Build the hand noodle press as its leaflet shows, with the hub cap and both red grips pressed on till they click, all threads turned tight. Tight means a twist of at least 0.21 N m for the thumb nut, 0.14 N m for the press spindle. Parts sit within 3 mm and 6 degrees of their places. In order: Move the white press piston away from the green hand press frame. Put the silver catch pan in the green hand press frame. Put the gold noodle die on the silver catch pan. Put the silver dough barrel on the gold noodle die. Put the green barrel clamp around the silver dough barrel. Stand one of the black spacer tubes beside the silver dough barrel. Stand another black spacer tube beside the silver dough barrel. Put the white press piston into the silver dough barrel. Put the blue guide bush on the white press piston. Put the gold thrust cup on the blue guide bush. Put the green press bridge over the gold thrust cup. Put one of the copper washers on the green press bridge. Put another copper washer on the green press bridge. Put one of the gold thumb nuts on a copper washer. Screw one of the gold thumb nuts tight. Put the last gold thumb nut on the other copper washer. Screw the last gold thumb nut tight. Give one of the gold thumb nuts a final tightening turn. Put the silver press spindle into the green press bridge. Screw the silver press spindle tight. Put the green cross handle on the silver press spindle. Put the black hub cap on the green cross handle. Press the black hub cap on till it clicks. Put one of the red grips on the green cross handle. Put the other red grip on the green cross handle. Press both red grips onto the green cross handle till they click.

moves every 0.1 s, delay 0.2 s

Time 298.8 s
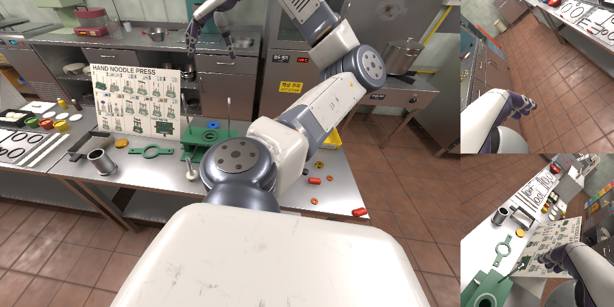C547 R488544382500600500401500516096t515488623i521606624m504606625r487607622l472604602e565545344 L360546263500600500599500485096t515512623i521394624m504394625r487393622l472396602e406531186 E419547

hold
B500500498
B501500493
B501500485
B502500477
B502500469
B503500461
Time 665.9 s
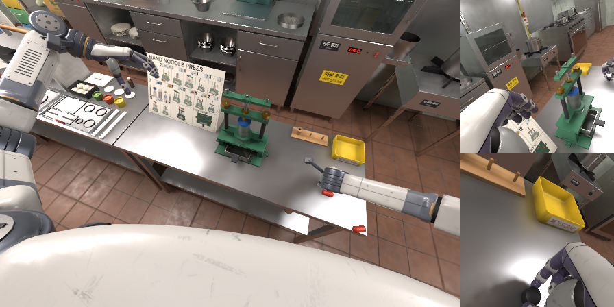C558 R602682324500600500577500563009t515528624i516562625m506543571r490540563l479539557e628587257 L428594374539590479415526454090t515506624i520401625m504401625r488401621l472401605e382577297 E509558

R500497500m500500497r500500497l500500498
R500491500t501512497i501488497m500500497r500500497l500500498
R498478501t501508498i501493498m500500497l500500498
R495465503500498500500m500500497r500501498l500501498
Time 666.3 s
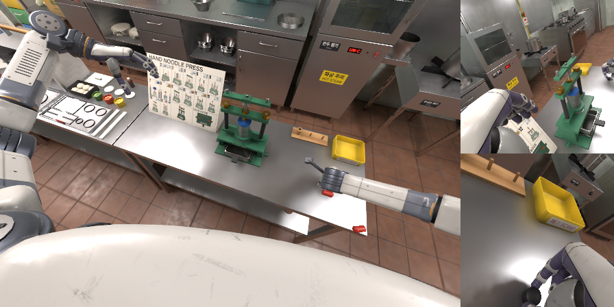C558 R601681324500600500577500563009t515528624i515562625m506544568r490540559l479539554e628587257 L428594374539590479415526454090t515506624i520401625m504401625r488401621l472401605e382577297 E509558

R491453505500496500500m500500497
R489446507500495500500m500501498r499501499l500501499e510477498
R487442508500494500500t501510498i502490497r499501499l500501499e509475500
R487441509500494500500t501511497i502488496m500501499e508475501
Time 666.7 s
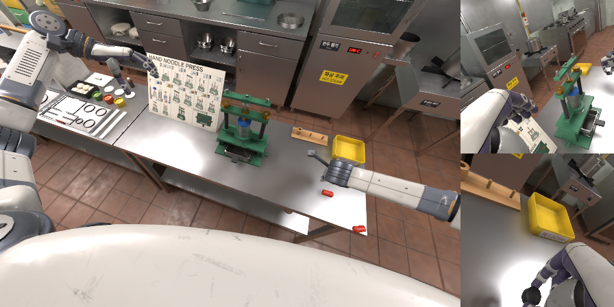C558 R599668326500600500575500566010t515528624i515562626m506544564r490541557l479540552e631583255 L428594374539590479415526454090t515506624i520401625m504401625r488401621l472401605e382577297 E509558

R486442508500494501500t501513497i502486496r500502499
R487442508499494500500t501515496i502485495
R486441508499494500500t501517495i502484495
R486441508499494500500t502518495i503483494
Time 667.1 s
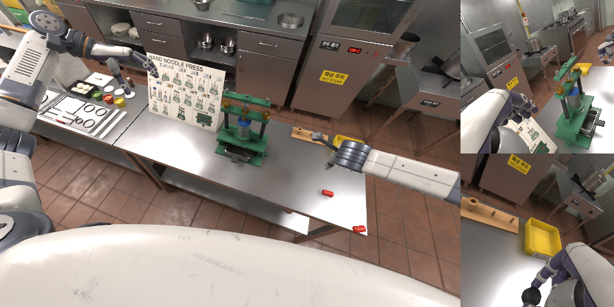C558 R594643329500600500569500572010t515528624i516562625m506545563r490542556l478541551e634572255 L428593374539590479415526454090t515506624i520401625m504401625r488401621l472401605e382576298 E509558

R486441508500494500500e502480506
R486442508500494500500e501479508
R486441509500494500500t501515496i502485495l500501500e500478510
R486442508500494500500t501513497i501487496e497481512
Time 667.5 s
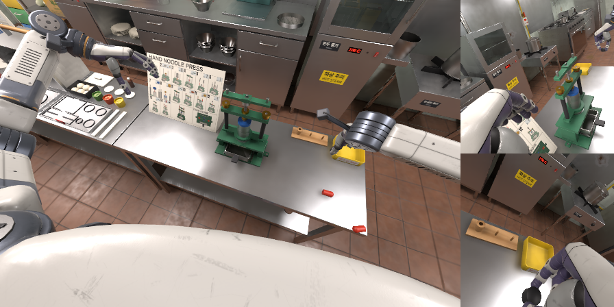C558 R588620332500600500563500577010t515529624i516562626m506545563r490543556l478541551e635564257 L428593374539590479415526454090t515506624i520401625m504401625r488401621l472401605e382576298 E509558

R483442510500492500500t501508498i501492498m500500499e495481515
R477446513500490500500i501492498e493480520
R470452518499487501500t501509498m500500501e488482527
R463461522499484500500t501508498m500500501
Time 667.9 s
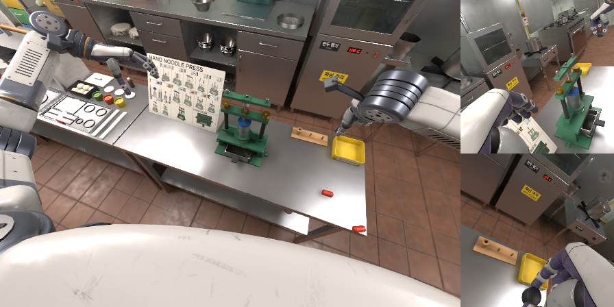C558 R583602335500600500557500582010t515528624i516562626m507545563r490543556l478542551e634560261 L428594374539590479415526454090t515506624i520401625m504401625r488401621l472401605e382577298 E509558

R456470526500481500500l501499500
R453482527500479500500
R452490527500479501500
R451497528500479501500t501509498i501491497e475499532
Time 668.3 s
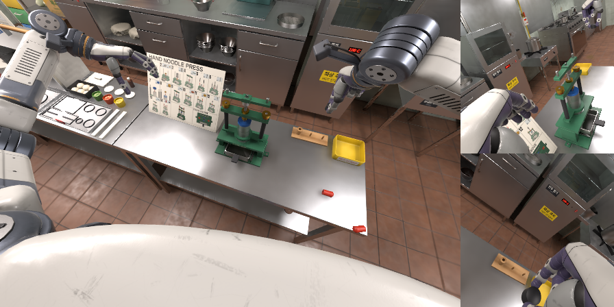C558 R567586345500600500534500594010t516528624i516562626m507545563r490543556l478541551e626553276 L428593374539590479415526454090t515506624i520401625m504401625r488401621l472401605e382576298 E509558

R451500528501479501500t501511497i502489496e474499530
R451502528501478500500t501512497i502487496e474500528
R451504528501478500500t501514496i502486496e471501528
R451506528501478500500t501516495i502485495m500500499
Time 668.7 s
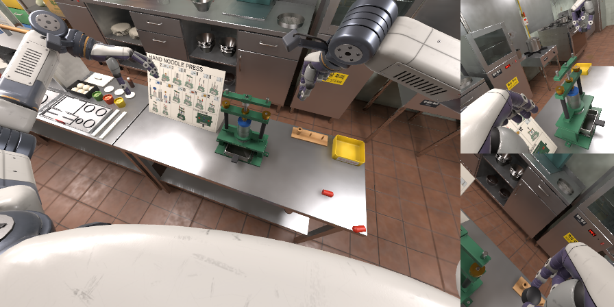C558 R548586355500600499507501600010t516528624i516562625m507545563r490543556l479541551e616553288 L428594374539590479415526454090t515506624i520401625m504401625r488401621l472401605e382577297 E509558

R451508528501479501500t501518495i502483494
R451511528500479501500
R453515527500480501500l500501500
R457517525501481501500
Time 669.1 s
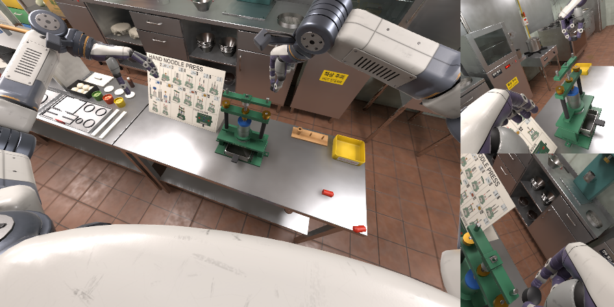C558 R530588366500600499479501598009t516529624i515562626m507545562r490543556l479541551e604554298 L428593374539590479415526454090t515506624i520401625m504401625r488401621l472401605e382576298 E509558

R467518519501485501500
R481518511501491500500
R494514504
R500508500t501512497i502488496
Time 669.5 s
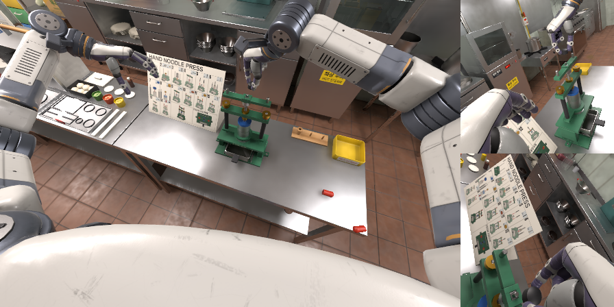C558 R516595374500600499459501591009t516529624i515562626m507545562r490543556l478542551e594558304 L428593374539590479415526454090t515506624i520401625m504401625r488401621l472401605e383576297 E509558

Rt500507498i501492498
Rm500500501
Rl500499500
hold
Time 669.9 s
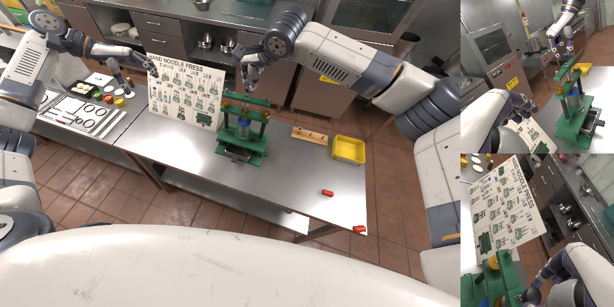C558 R516597374500600500459500591010t515528624i515562626m507545562r490543556l478542551e593559304 L428593374539590479415526454090t515506624i520401625m504401625r488401621l472401605e382576298 E509558

R499502501
R498504500499500500500
R497506500
R497506500498500500500e499499500
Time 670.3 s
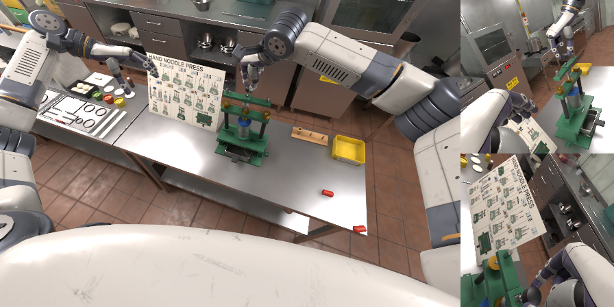C558 R516597374500600500459500591010t515528624i515562626m507545563r490543556l478541551e593560304 L428593374539590479415526454090t515506624i520401625m504401625r488401621l472401605e382576298 E509558

R498506501
R499506501
R500507500
R500507500
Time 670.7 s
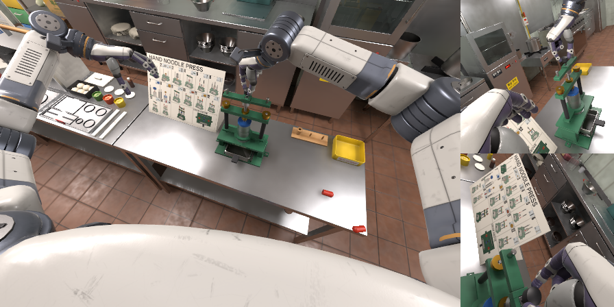C558 R515600374500600498459502591010t515528624i515562626m507545563r490543556l478541551e592560304 L428594374539590479415526454090t515506624i520401625m504401625r488401621l472401605e382577297 E509558

R500506500
R500506500
R500506500
R500505500
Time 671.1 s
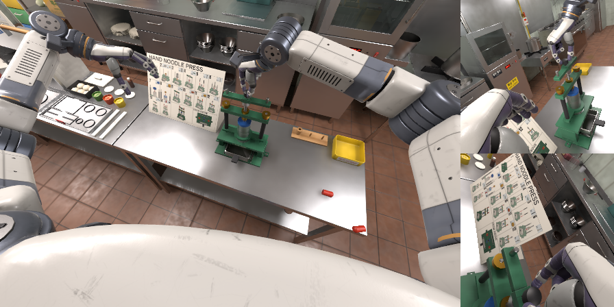C558 R515602374500600498459502591011t515528624i515562626m507545563r490543556l478541551e592561304 L428594374539590479415526454090t515506624i520401625m504401625r488401621l472401605e382577298 E509558

hold
hold
R500501500
hold
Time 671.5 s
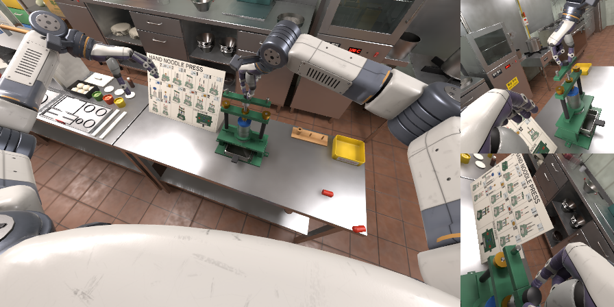C558 R515603374500600498459502591011t515528624i515562626m507545563r490543556l478541551e592562304 L428594374539590479415526454090t515506624i520401625m504401625r488401621l472401605e382577298 E509558

R500502500t502513497i502488496
Ri502487496
R500503500t502515496i503486495
R500504501t502518495i503483494
R500505501t502521494i503481493
R500505500t502523492i503479492
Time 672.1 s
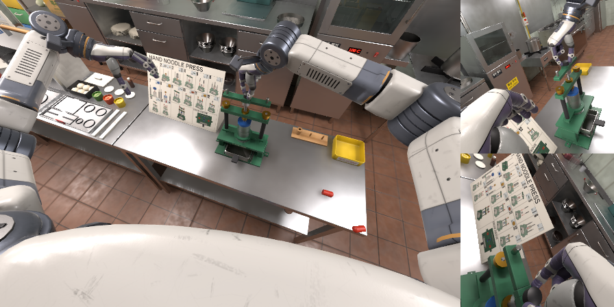C558 R515604374500600498459502591010t515528624i516561625m507545563r490543556l478541551e592562304 L428594374539590479415526454090t515506624i520401625m504401625r488401621l472401605e382577298 E509558

R500506500t503526490i504477490
R500507501t503528489i504474488m500500499
R500507501
R500507501499500500500i503474489
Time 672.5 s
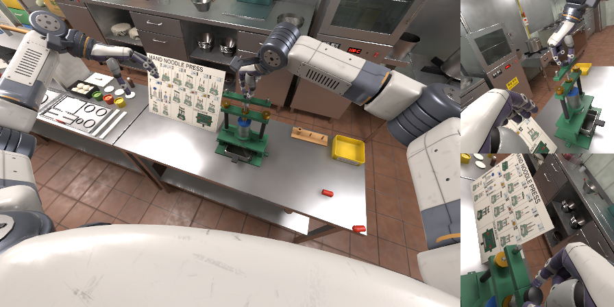C558 R515604374500600498459501591008t515530624i516561625m507545563r490543556l478541551e592563304 L428594374539590479415526454090t515506624i520401625m504401625r488401621l472401605e382577298 E509558

R500507501t505527490i501475489
hold
hold
hold
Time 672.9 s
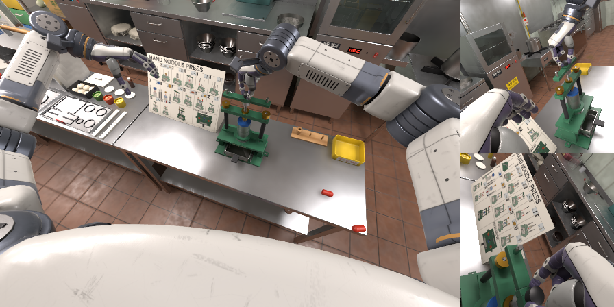C558 R514604374499600498459501591007t513530624i516560625m507545562r490543556l478541551e592563305 L428593374539590479415526454090t515506624i520401625m504401625r488401621l472401605e382577298 E509558

Ri504478490
hold
hold
hold
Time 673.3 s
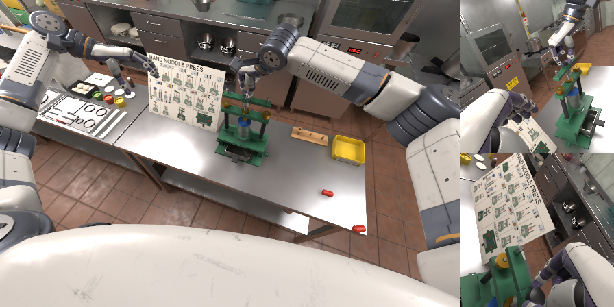C558 R514604374499600499459501591007t516530624i517559625m507545562r490543556l478541551e592563304 L428594374539590479415526454090t515506624i520401625m504401625r488401621l472401605e382577298 E509558

hold
hold
hold
hold
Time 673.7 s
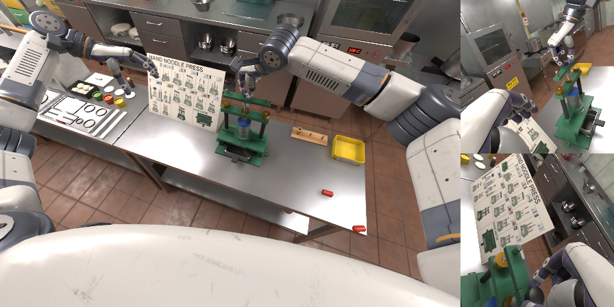C558 R515604374499600499459501591007t517530624i519558625m507545562r490543556l478541551e592563304 L428594374539590479415526454090t515506624i520401625m504401625r488401621l472401605e382577298 E509558

R500508500
Rt504528489
R501509499
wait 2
R502510500
R502510501
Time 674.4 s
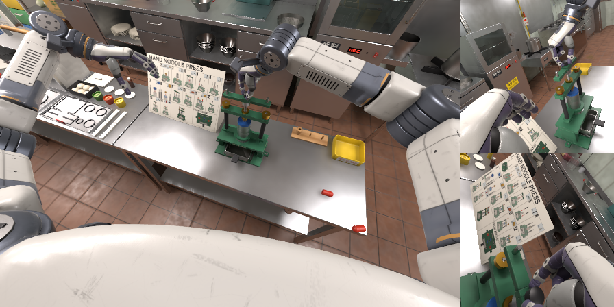C558 R515604374499600499459501591006t517530624i519559625m507545562r490543556l478541551e592563304 L428593374539590479415526454090t515506624i520401625m504401625r488401621l472401605e382577298 E509558

hold
R501510502
hold
R500510502
R500510501t504527489
R499510500
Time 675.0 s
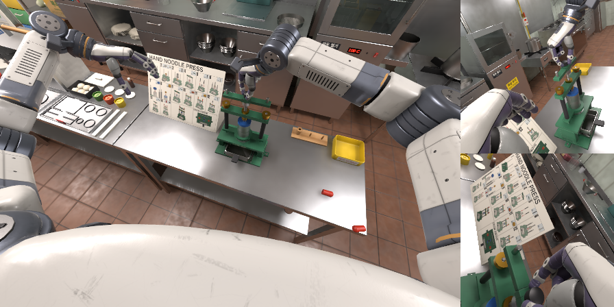C558 R515604375499600499459501591007t517530624i519558624m507545562r490543556l478541551e592563305 L428593374539590479415526454090t515506624i520401625m504401625r488401621l472401605e382577298 E509558

hold
R500509499
hold
R501510500t505528489
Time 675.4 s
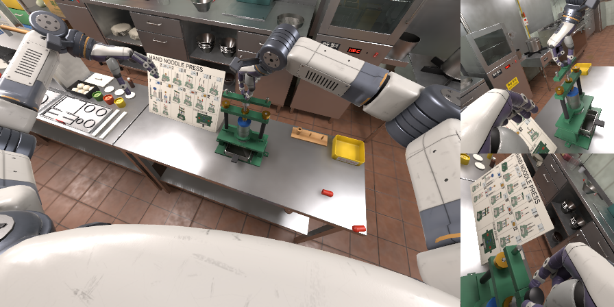C558 R514604375499600499459501591006t517530624i519558624m507545562r490543556l478541551e592563305 L428593374539590479415526454090t515506624i520401625m504401625r488401621l472401605e382577298 E509558

hold
hold
hold
hold
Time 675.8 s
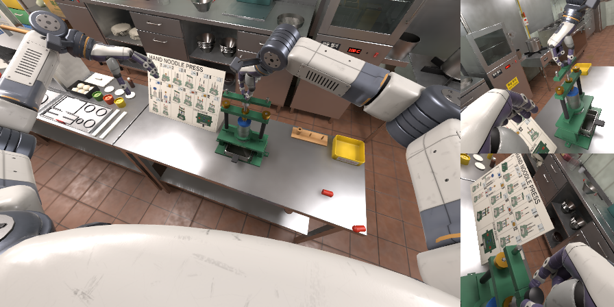C558 R515604375499600499459501591006t519530624i519558624m507545562r490543556l478541551e592563305 L428593374539590479415526454090t515506624i520401625m504401625r488401621l472401605e382577298 E509558

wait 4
Rt503531487i502476489
R501511500t503532486i502474488
R501512500t504533485
R503513501t502531486
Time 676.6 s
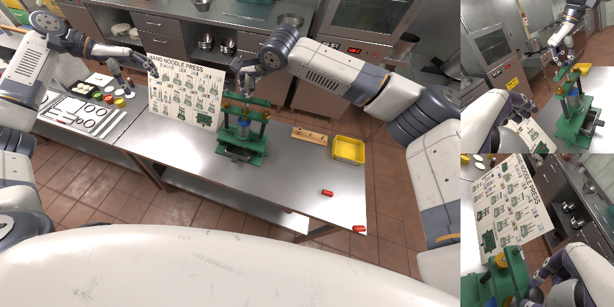C558 R514605374499600499459501591006t519530624i517558624m507545562r490543556l478541551e592563305 L428593374539590479415526454090t515506624i520401625m504401625r488401621l472401605e382577298 E509558

hold
Rt497529488i505472486
hold
hold
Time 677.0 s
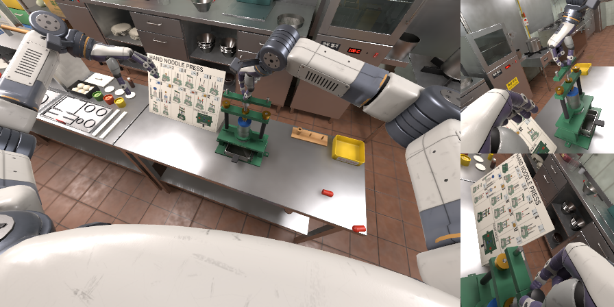C558 R514605375499600499459500591003t522533623i516557624m507545562r490543556l478541551e592563305 L428593374539590479415526454090t515506624i520401625m504401625r488401621l472401605e383577298 E509558

hold
Rt498532486i506471485
R503513500t498532485i506470484
hold
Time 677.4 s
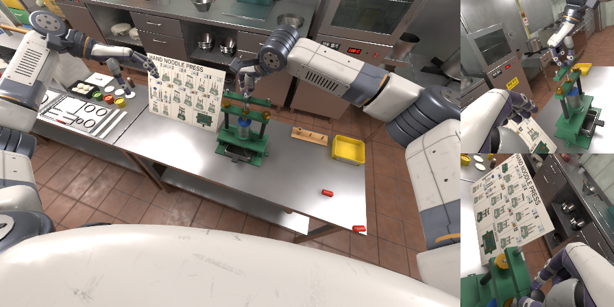C558 R514605375499600499459500591004t522532624i517556624m507545562r490543556l478541551e592563305 L428593374539590479415526454090t515506624i520401625m504401625r488401621l472401605e383577298 E509558

R504514500
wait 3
R502509500t499517494i503484493
R501506500t500501500i500499500
R501505501t500498500i500502500
Rt500497500i499504500
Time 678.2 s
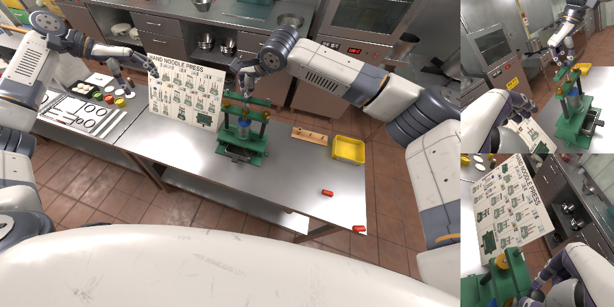C558 R514605375499600499459500591004t522531624i516557624m507545562r490543556l478541551e592563305 L428593374539590479415526454090t515506624i520401625m504401625r488401621l472401605e383577298 E509558

R501505500t498492500i499512501m500500502r500499502l500500501
Rt496491500i499516502m500499507r500498504l501497503
Rt495493500i499519502m500499505r500499503l501498505
Rt496498500i499517502m500499507r500499506l501499503
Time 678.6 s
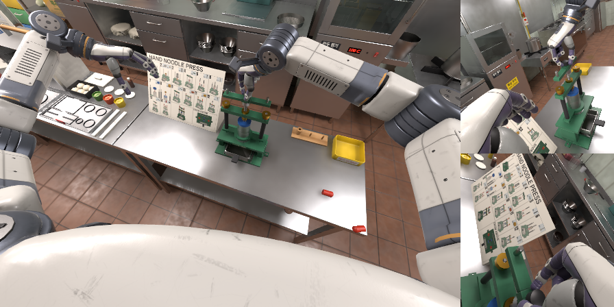C558 R514605374499600498459501591010t521527624i516559623m507545563r490543557l478541551e592563304 L428593374539590479415526454090t515506624i520401625m504401625r488401621l472401605e382577298 E509558

Ri499505501m500500506l500500502
Ri500497500r500499505l500500502
Rt498502500i500494500r500500502
R500499500m499500501r500500502l501500502
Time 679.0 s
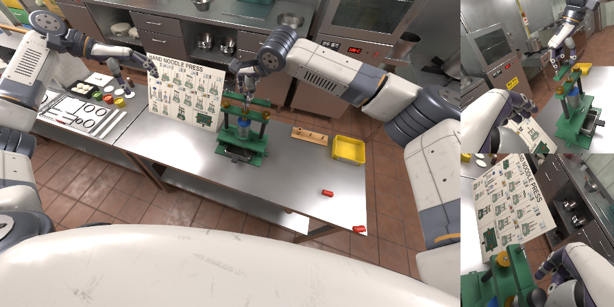C558 R514606374500600497459502591026t516520624i515577626m507543572r490540563l478539556e591563304 L428594374539590479415526454090t515506624i520401625m504401625r488401621l472401605e382576297 E509558

R500496500t499501500
R500493501m500500501l500500502
R500488501l500500502
R501486500
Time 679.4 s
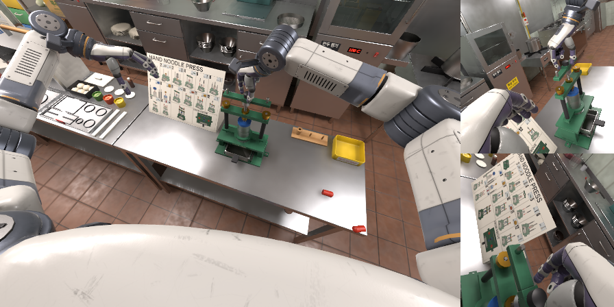C558 R514605374500600498459502591022t515521624i515573626m506543574r490540566l479539558e591563304 L428594374539590479415526454090t515506624i520401625m504401625r488401621l472401605e382577298 E509558

R504488499
R507493499
hold
hold
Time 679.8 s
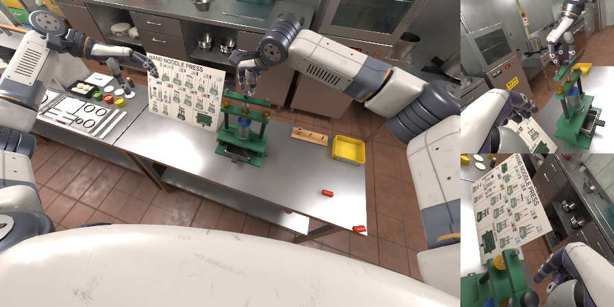C558 R515600374500600498459502591022t515521624i515573626m507543574r490540566l479539560e592561304 L428594374539590479415526454090t515506624i520401625m504401625r488401621l472401605e382577298 E509558

hold
hold
hold
hold
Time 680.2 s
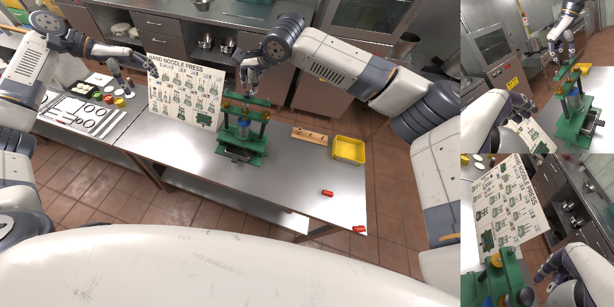C558 R516600374500600498459502591022t515521624i515573626m507543574r490540566l479539560e593561304 L428594374539590479415526454090t515506624i520401625m504401625r488401621l472401605e382577297 E509558

hold
Rt500504500i500494500
hold
Rt500504500i500494500
Rt500504500i500494500
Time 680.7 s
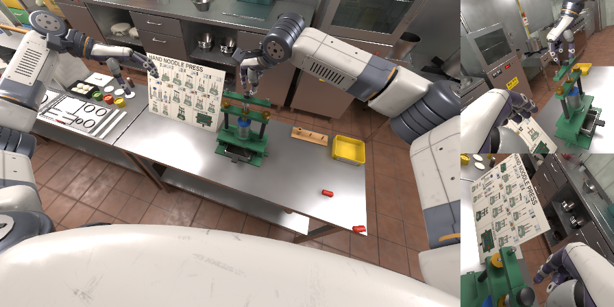C558 R516600374500600498459502591018t515523624i515570626m507543574r490540566l479539560e593561304 L428594374539590479415526454090t515506624i520401625m504401625r488401621l472401605e382577297 E509558

Ri500494500
Rt500504500i501494500
Rt500504500i501494500
Rt500504500i501494500
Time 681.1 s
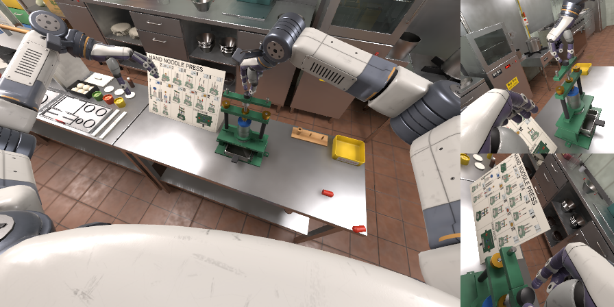C558 R516600374500600498459502591010t515528624i515562626m507543574r490540566l479539560e593561304 L428594374539590479415526454090t515506624i520401625m504401625r488401621l472401605e382577297 E509558

Rt500504500i501494500
Rt500504500i501494500
Rt500504500i501494499
Rt500504500i500495499
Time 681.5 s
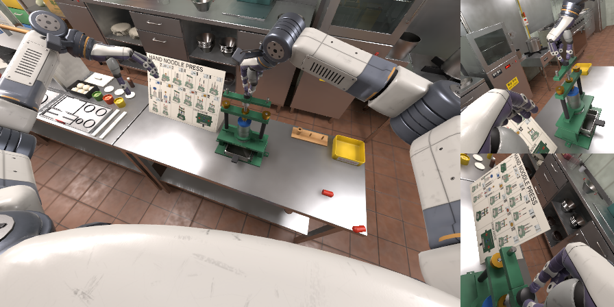C558 R516600374500600498459502591002t515533624i517556626m507544574r490540566l479539560e593561304 L428594374539590479415526454090t515506624i520401625m504401625r488401621l472401605e382577297 E509558

Rt500504500
Rt500504500
Rt499504500
Rt499504500
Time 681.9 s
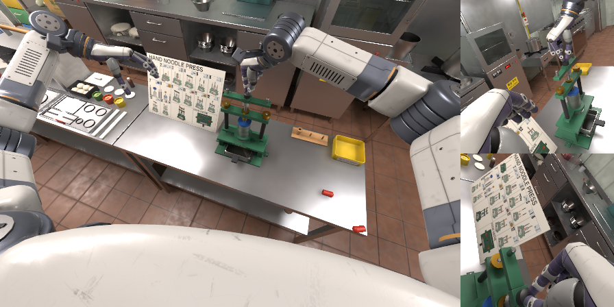C558 R516600374500600498459502591000t515538624i516552626m507544574r490540566l479539560e593561304 L428594374539590479415526454090t515506624i520401625m504401625r488401621l472401605e382577297 E509558

Rt500504500
Rt502513495i503485494m500500499r500500499l500500499
Rt503526487i505472486m500500497r500500497l501500497
Rt504532483i507465480
R500503500t503526488i504471485m500500497r500500497l501501497
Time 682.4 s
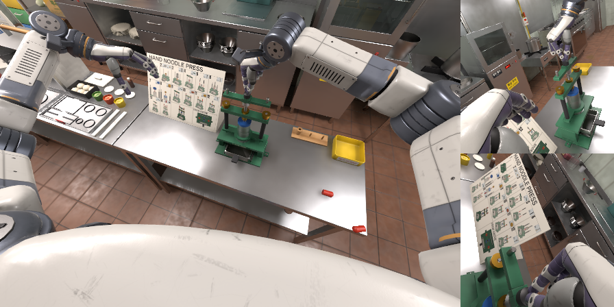C558 R516600374500600498459502591000t515542624i518551625m507544573r490540565l479539559e593561304 L428594374539590479415526454090t515506624i520401625m504401625r488401621l472401605e382577298 E509558

R500505500t504522490i504475487m500500497r500500497l500500497
R501506500t505517494i503482492m500500497r500500497
R501507500t505515495i503485494m500500497r500501498l500501498
R501509500t506525489i505475487m500500497r500501498
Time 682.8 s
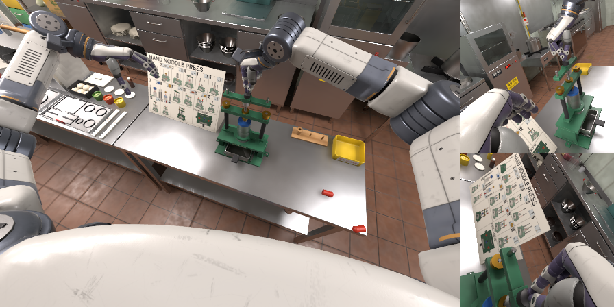C558 R516600374500600498459502591000t512542623i517549625m507544569r490540561l479539555e593561304 L428594374539590479415526454090t515506624i520401625m504401625r488401621l472401605e382577298 E509558

R501510500t505520491i504479490
R501511500t505520491i504478489r499501499
R502512500t507528486i506470484m500501499l500500499
Rt507530484i507468481m500501499r500501498l500501499
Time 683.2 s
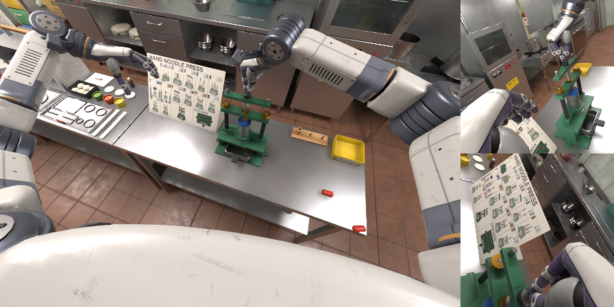C558 R516600375500600499459501591000t512543623i517551625m507544566r490541559l479541554e593562305 L428593374539590479415526454090t515506624i520401625m504401625r488401621l472401605e382577298 E509558

Ri507467480m500501498r500501498l500501498
Rt507531483i507466479r500501498
Rt508532483i507466479m500500498
Rr500501499
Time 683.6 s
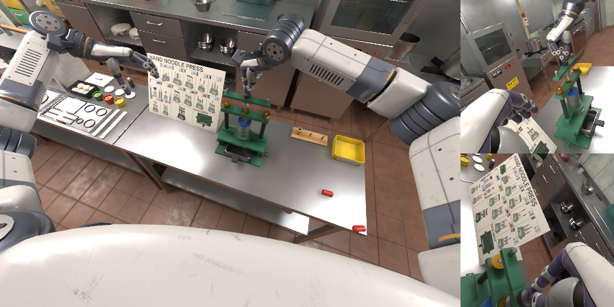C558 R516600375499600499459501591000t511544623i517550625m507545564r490542557l478542552e593562304 L428594374539590479415526454090t515506624i520401625m504401625r488401621l472401605e383577298 E509558

R502511499
Rt510521488
Ri506472482r500500499
Rl500500499
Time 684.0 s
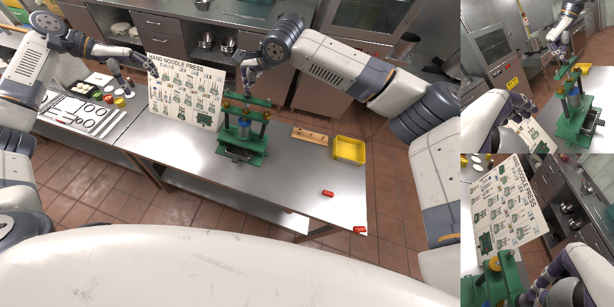C558 R516601375499600499459500591000t509554619i518544623m506546563r490543557l478542551e593562303 L428594374539589479415526454090t515506624i520401625m504401625r488401621l472401605e383577297 E509558

Rt510520488
Rt507491505i500502501m500499502r500499502l501499502
Rt507492504i500501500m500498505r500498505l501499504
Rt506491505i500503501l501499504
Rt506492503i500504501m500499505r500499504l500499504
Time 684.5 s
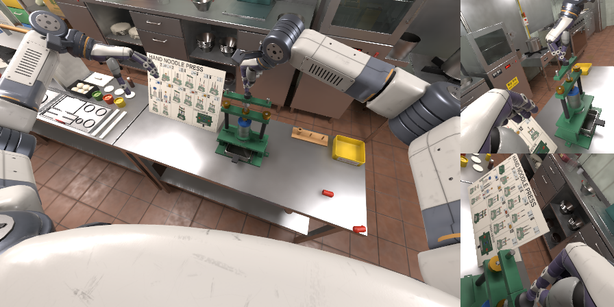C558 R516601375499600499459500591000t508551620i518546624m506545564r490542557l478541552e593562304 L428594374539589479415526454090t515506624i520401625m504401625r488401621l472401605e383577297 E509558

Rm500500505r500499504l500499504
Ri499504501m500500505
Rt506494503i499503501r500500503l500500502
R502508497t507499502i499498500
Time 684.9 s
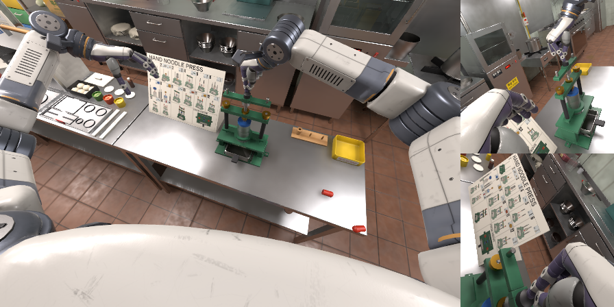C558 R516601375499600499459500591000t508548621i518547624m506544571r490540563l478539557e593562304 L428594374539590479415526454090t515506624i520401625m504401625r488401621l472401605e383577298 E509558

R502505497t507498502i499499500
R502501498t507493503i499503501
R503497498t511527484i507468480m500500497r500500497l501500498
R502495498t511524487i506471483m500500498r500500498
